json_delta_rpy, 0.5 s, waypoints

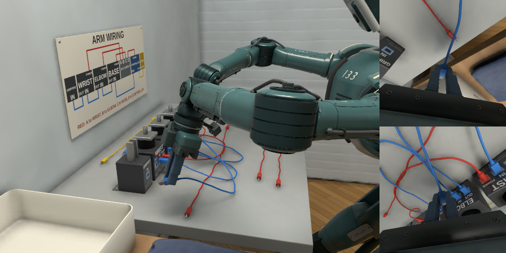R 543 -54 95, 28 -20 -94, 58 82 0, 14. L 512 256 105, 27 20 -94, -57 82 1, 14. Base. Camera 263 921 483, 27 -90 -34, -96 -27 -3

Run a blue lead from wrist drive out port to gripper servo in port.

{"right": {"position": {"x": 20.1, "y": 112.6, "z": -12.2}, "rotation": {"roll": 0.1, "pitch": -0.2, "yaw": 20.6}, "grip": 0.00}, "left": {"position": {"x": 18.3, "y": 1.9, "z": -0.8}, "rotation": {"roll": 0.0, "pitch": 0.0, "yaw": -17.8}, "grip": 0.00}, "base": {"forward": -0.1, "left": 0.0, "turn_left": 0.0}}
